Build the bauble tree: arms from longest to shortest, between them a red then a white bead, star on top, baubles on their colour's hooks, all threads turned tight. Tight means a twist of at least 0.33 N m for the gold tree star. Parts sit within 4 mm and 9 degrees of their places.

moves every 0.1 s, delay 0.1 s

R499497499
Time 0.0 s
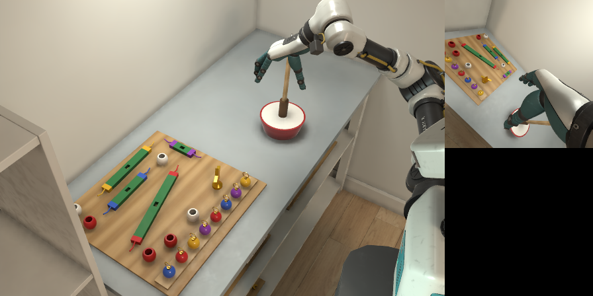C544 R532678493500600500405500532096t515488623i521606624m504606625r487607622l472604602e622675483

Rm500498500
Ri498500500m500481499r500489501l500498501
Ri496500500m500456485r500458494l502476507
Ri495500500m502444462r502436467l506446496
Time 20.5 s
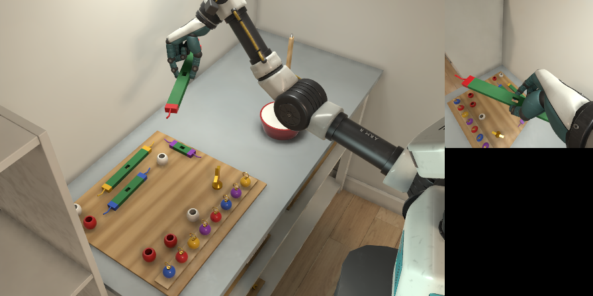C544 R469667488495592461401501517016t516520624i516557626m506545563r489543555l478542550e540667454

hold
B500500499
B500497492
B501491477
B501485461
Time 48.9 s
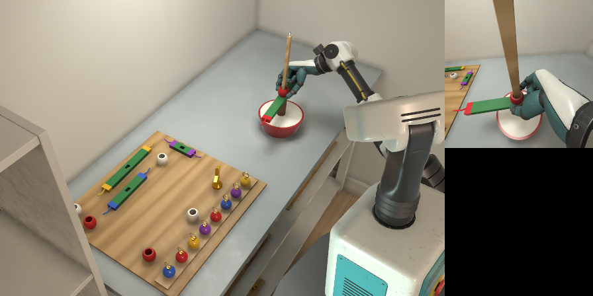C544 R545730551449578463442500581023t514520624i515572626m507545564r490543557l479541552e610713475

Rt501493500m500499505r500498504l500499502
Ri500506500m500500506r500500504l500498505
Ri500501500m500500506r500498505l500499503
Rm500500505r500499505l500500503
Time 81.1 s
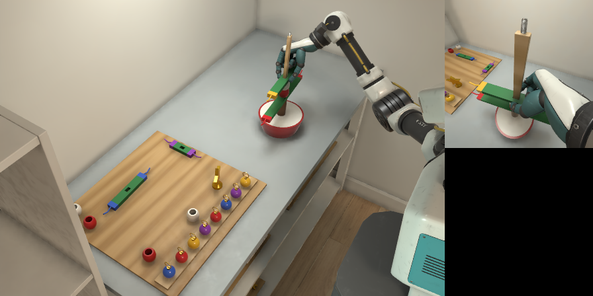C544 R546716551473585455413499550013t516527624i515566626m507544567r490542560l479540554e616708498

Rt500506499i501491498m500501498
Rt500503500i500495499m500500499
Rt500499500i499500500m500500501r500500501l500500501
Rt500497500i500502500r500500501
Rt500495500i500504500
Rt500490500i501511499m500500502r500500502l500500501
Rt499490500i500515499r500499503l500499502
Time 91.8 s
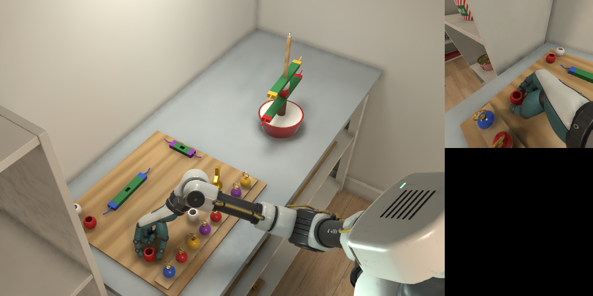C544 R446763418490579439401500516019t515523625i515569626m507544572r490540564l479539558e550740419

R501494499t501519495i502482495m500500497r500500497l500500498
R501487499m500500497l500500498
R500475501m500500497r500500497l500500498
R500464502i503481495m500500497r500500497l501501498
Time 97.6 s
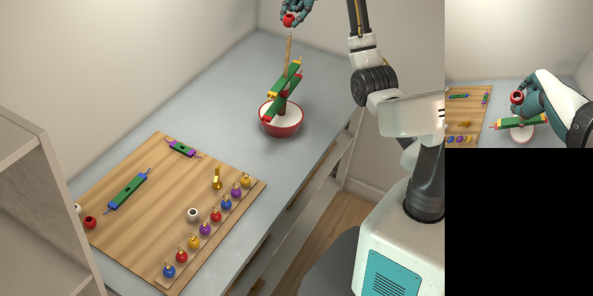C544 R544666550451579463440500580018t514523624i515568625m507545563r490543556l478542551e592678487

hold
hold
hold
Rt503519496
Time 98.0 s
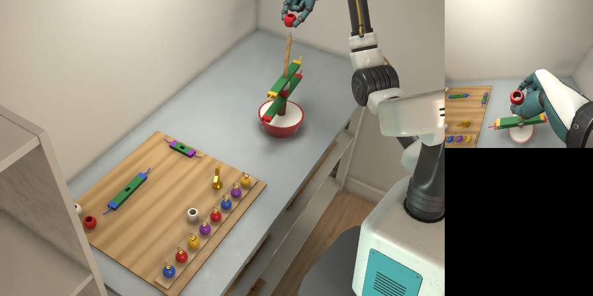C544 R544666551451579463440500580018t514523624i515568625m507545563r490543556l478542551e592678487

hold
hold
R502503498
R503510498499500499500
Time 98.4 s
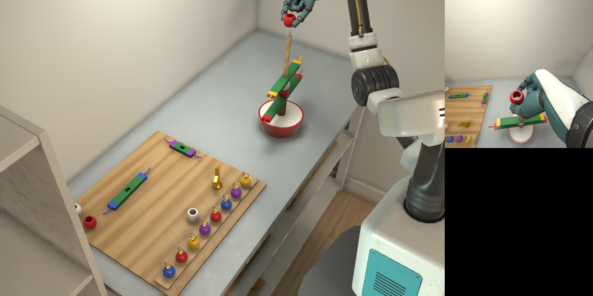C544 R544666551451579463440500580018t515523625i515568625m507545563r490543556l478542551e593678487

R504515499
R503516499499500499500
R502513498499500500500
R501509498
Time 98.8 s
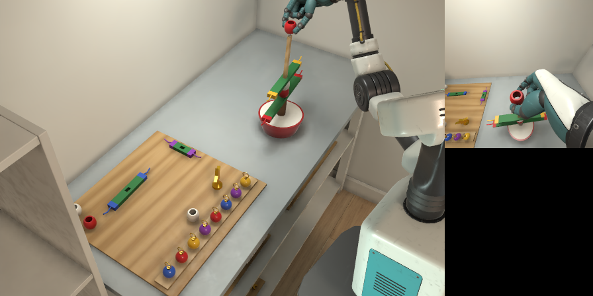C544 R545673551451579462440502580018t515523625i515568625m507545563r490543556l478542551e595683487

R500505498
R500503498
R500503498
R500503498t501518495
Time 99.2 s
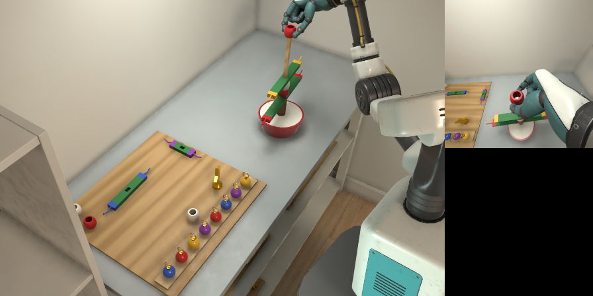C544 R545675551451578462440502580018t515523625i515568625m507545563r490543556l478542551e596686487

R500502498
hold
hold
hold
R501504498501500500500t500517496i502483495
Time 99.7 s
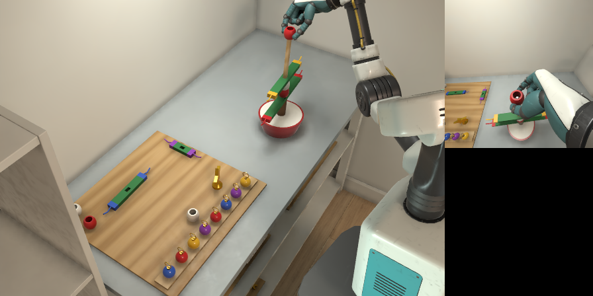C544 R545676551451578462440502580018t515523624i515568625m507545563r490543556l478542551e597686487

R501512497502500501500t500514497i502485496
R501523497t500513497i502487497
R501531498t500511498i502488498
R500536499i502489498
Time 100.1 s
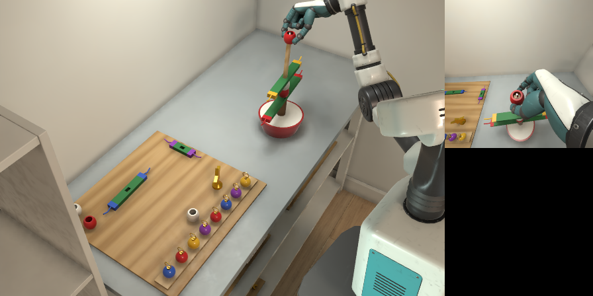C544 R545683551451579463440500580019t515523624i515569625m507545563r490543556l478542551e601694486

R500537498t500510498i501489497
R500537498i501490497
R501537498t501509499
R500535498t501509498i502491498
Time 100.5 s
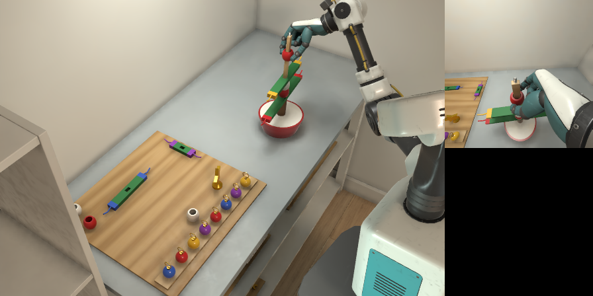C544 R545699551451579463440500580019t514523624i515569625m507545563r490543556l478542551e608704484

R500531498r500500501l500500501
R500523498m500500501
R501515498
R500506498
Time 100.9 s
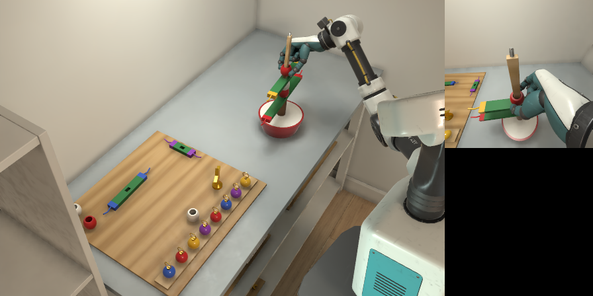C544 R545711551451579463440500580019t515522624i515569625m507545563r490543557l478542552e611709482

R500501498t501509499
hold
hold
Rt500504499i500496499
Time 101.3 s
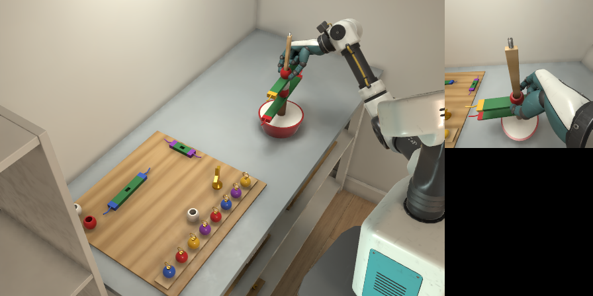C544 R546712551451579463440500580019t515522625i516569625m507545564r490543557l478542552e611709482

Rt499500500i500499500
Rt500498500i500502500
Rt500496500i500504500
Rt500491500i500510500m500499503r500500502l500500501
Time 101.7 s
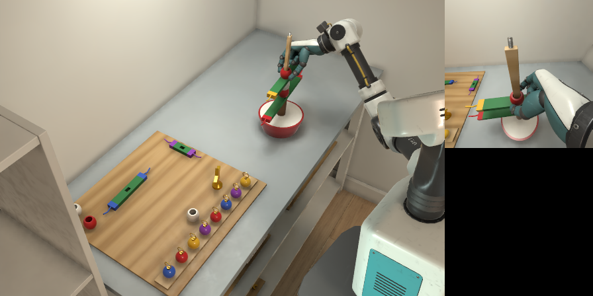C544 R545712551451579463440500580023t515520625i515571625m507545564r490543557l478542552e611709482

Rt500493500m500499506r500498503l501498505
Rt500496500m500499507r500499503l500499503
Rm499500506r500497504l501497504
Rm499500504r500498504l501498503
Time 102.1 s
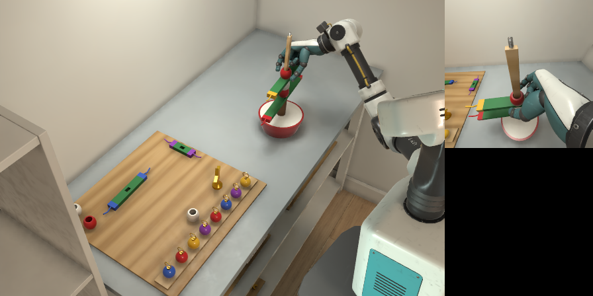C544 R545712551451579463440500580033t515514625i515579625m507543571r490541561l478540555e611709482

Rm500500503
Rm500500502r500500502l501500502
Rr500500502
R503495501
R509490505r500500502l500500501
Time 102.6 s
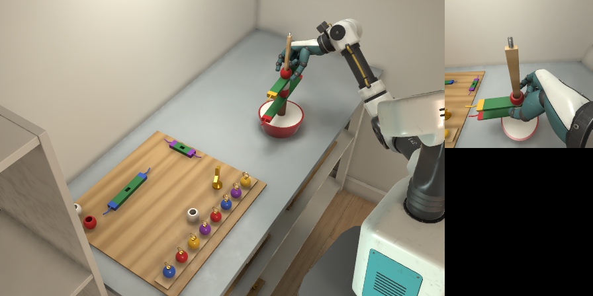C544 R546712551451579463440500580033t515514625i515580625m506544574r490540565l479539559e611709482

R516485507r500501501
R523481506501500499500
R527481498501499498500
R530483485501499497500
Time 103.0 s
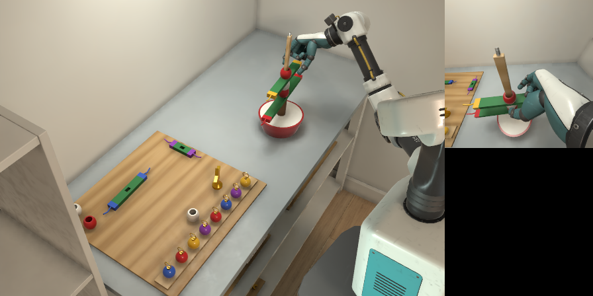C544 R554706554452580463440500580033t515514625i515580625m506544574r490540566l479539560e615704484

R524488471501497497500
R514491461500495498500
R498496454499492499500
R483501449497491499500
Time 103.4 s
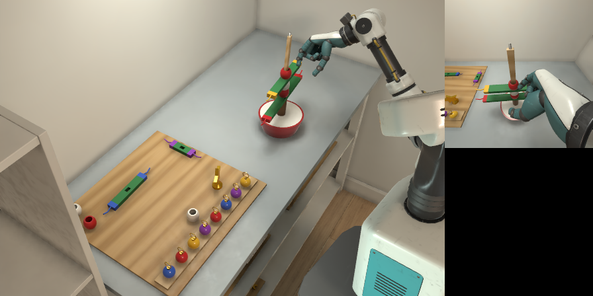C544 R560703540457581461435502576033t515514625i515580625m506544574r490540566l479539560e632704480

R471505448497490500500
R463507451497490501500
R459508455496490501500
R457509458496490501500
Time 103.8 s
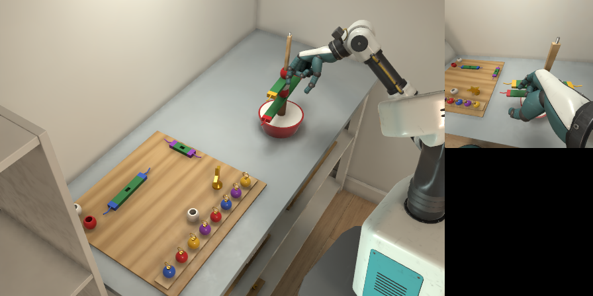C544 R547706521462579452425505566033t515514625i515580625m506544574r490540566l479539560e630711478

R456511459497490501500
R456512459497490502500
R456513461497490502500
R455514462498488501500
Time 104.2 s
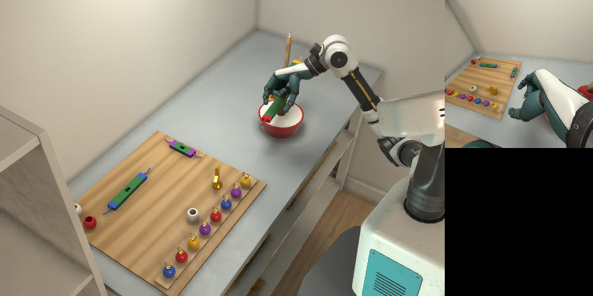C544 R530711505468576444417506555033t515514625i515580625m506544574r490540566l479539560e612723474

R454516462499487501500
R454517463500486501500
R455519463500486501500
R455520464500485501500
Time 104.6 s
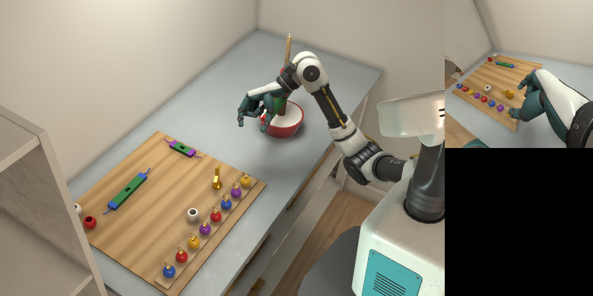C544 R512719490478575438408505539033t515514625i515580625m506544574r490540566l479539560e588731464

R455522465501484502500
R454523466501483502500
R454524467502483502500
R455525467503482501500
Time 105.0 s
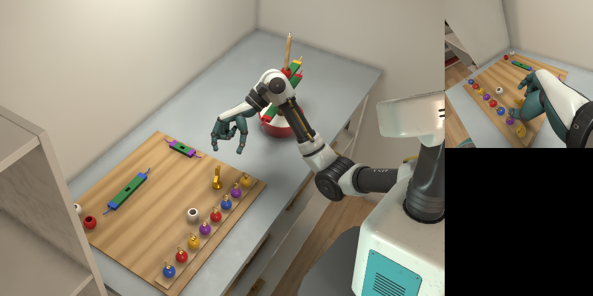C544 R494729477492575435401503516033t515514625i515580625m506544574r490540566l479539560e568731452

R455526468503481501500
R455526469503481502500
R460527471503483502500
R469528473503485502500
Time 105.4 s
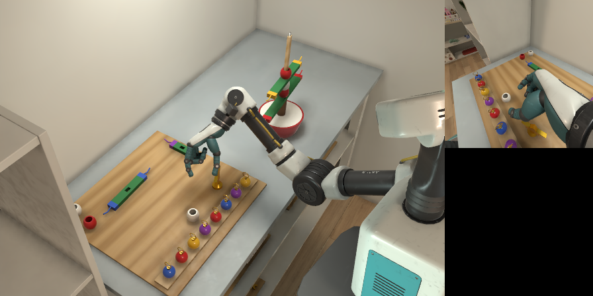C544 R477740465507577437400501490033t515514625i515580625m506544574r490540566l479539560e552722445

R481525478503490501500
R491520484502495501500
R498513490
hold
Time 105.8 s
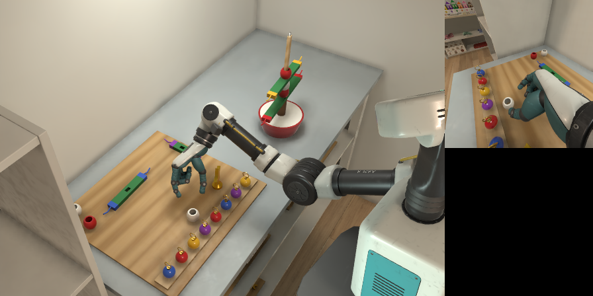C544 R472749458512579440402500480033t515514625i515580625m506544574r490540566l479539560e548720441

hold
R500498499
hold
R500499498
R502502494
R503506488
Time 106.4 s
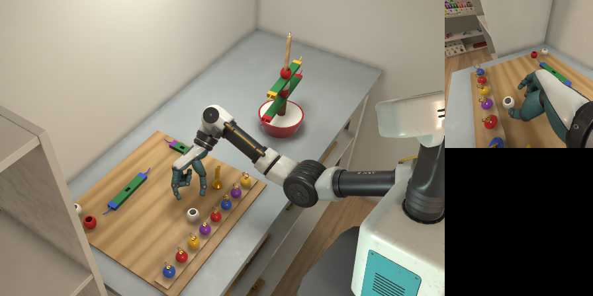C544 R472750458512579440402500481033t515514625i515580625m506544574r490540566l479539560e549721441

R504513482
R504518479
R503521485
R502521492
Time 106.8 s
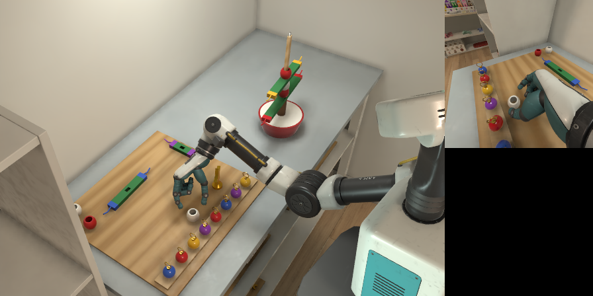C544 R473756452512579440402500481033t515514625i515580625m506544574r490540566l479539560e550727435

R501517497
R501513499
R500505499
R500501499
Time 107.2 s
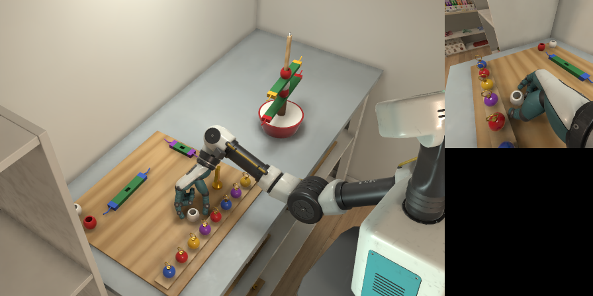C544 R474763451512579439402500481033t515514625i515580625m506544574r490540566l479539560e551728434

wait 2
Rt500505500i500495500
hold
Rt500505500i500495500
Rt500505500i500495500
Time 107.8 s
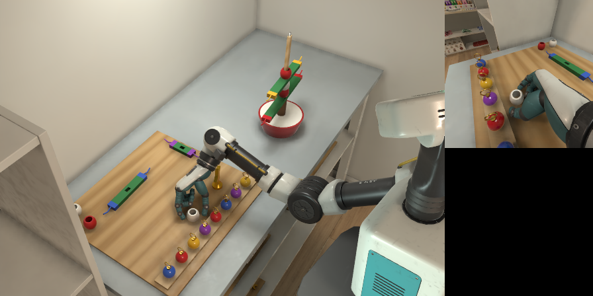C544 R474763451512579440402500481027t515517625i515576626m506544574r490540566l479539560e551728434

Rt500505500i500495500
Ri500495500
Rt500505500i500495500
Rt500503499i500497499
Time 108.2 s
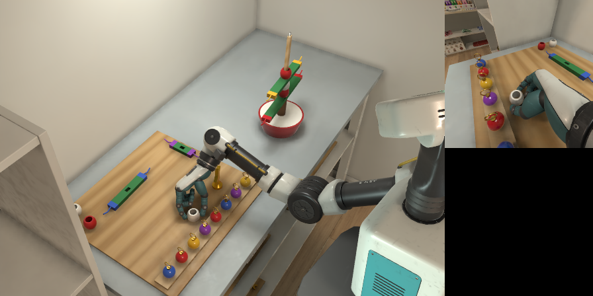C544 R474763451512579440402500481021t515522625i515571626m506544574r490540566l479539560e551728434

Rt501510498i501491498m500500498r500500498l500501498
Rt501516496i501485496m500500497r500500497l501500497
R500494499t501517496i502483496m500500497l501500497
R500486499t501517496i502482496m500500497r500500497l501501497
